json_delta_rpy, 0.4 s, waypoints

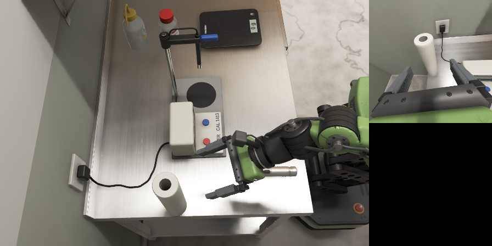R 593 240 236, 84 14 -52, 16 -99 0, 94. Camera 591 451 971, 7 -42 -90, -100 1 -8

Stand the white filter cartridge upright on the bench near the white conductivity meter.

{"arm": {"position": {"x": 38.5, "y": 13.9, "z": 32.1}, "rotation": {"roll": 0.4, "pitch": -0.4, "yaw": 2.3}}}
